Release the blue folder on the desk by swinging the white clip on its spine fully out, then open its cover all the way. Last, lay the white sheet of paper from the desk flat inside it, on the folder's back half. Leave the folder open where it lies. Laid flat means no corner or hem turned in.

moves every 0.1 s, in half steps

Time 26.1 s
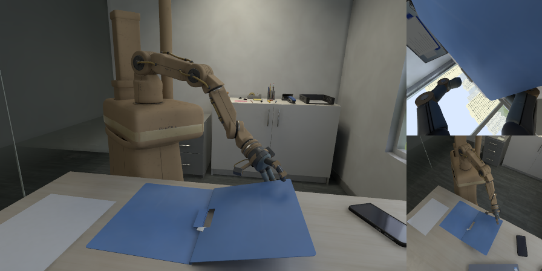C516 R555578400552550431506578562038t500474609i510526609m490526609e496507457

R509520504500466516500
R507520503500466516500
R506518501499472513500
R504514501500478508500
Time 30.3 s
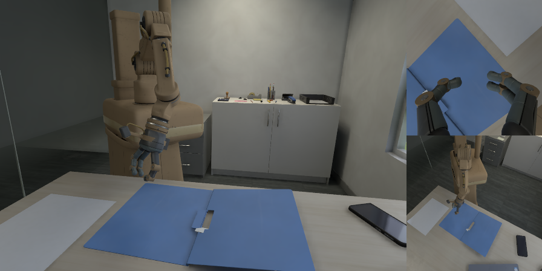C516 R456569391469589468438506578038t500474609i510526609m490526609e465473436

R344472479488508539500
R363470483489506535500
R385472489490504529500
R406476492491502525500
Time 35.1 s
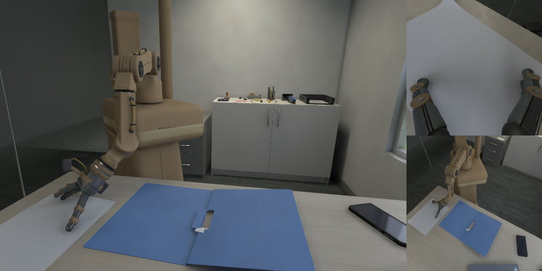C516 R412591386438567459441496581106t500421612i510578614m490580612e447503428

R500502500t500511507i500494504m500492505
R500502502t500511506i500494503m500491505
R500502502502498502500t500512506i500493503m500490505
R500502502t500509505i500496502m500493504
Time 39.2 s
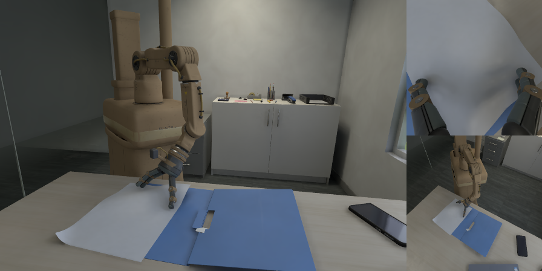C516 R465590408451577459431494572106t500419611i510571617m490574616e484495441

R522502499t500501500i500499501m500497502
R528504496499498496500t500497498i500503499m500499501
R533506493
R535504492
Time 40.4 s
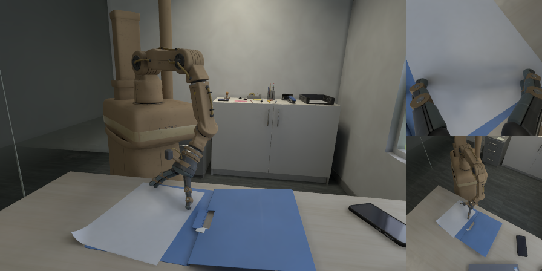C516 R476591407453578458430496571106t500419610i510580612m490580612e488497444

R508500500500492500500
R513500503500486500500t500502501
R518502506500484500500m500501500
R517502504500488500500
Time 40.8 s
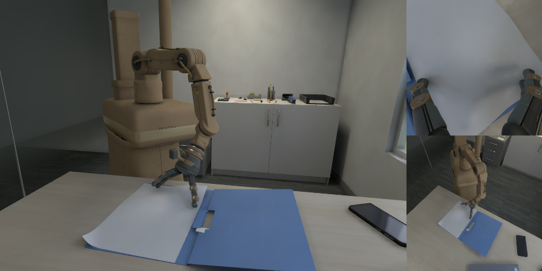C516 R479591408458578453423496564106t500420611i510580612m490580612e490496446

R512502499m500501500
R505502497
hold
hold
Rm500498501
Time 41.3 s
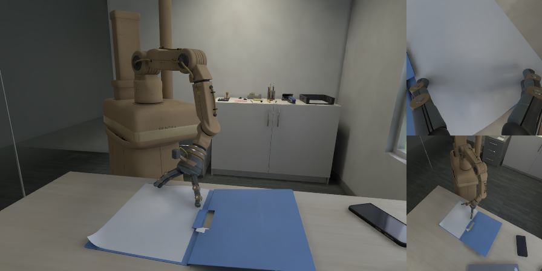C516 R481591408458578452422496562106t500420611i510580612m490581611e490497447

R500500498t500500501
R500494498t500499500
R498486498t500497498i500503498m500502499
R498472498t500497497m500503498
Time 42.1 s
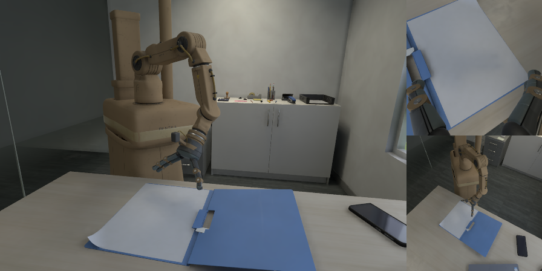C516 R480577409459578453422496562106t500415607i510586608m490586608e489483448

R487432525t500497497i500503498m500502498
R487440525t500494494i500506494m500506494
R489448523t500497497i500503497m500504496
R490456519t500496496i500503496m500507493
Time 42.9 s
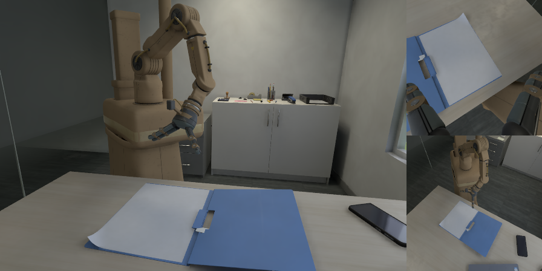C516 R477558417458578453422496562106t500407600i510590605m490592602e485465456

hold
hold
hold
Ri500504496
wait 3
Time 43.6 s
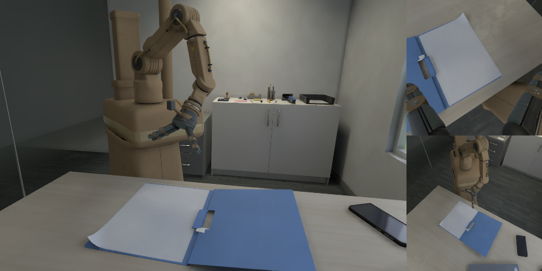C516 R477558417458578453422496563106t500407600i510592602m490593601e485465456

hold
hold
hold
hold
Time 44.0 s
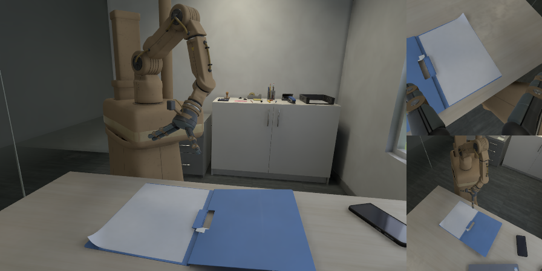C516 R477558417458578453422496563106t500407600i510593602m490593601e485465456

hold
hold
hold
hold
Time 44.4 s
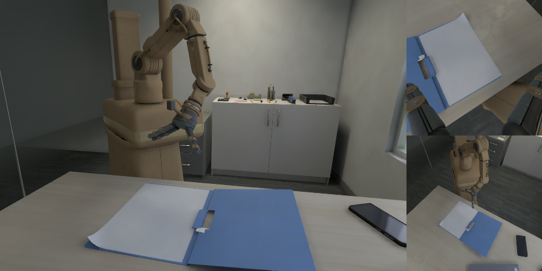C516 R477558417458578453422496563106t500407600i510593602m490593601e485465456

done
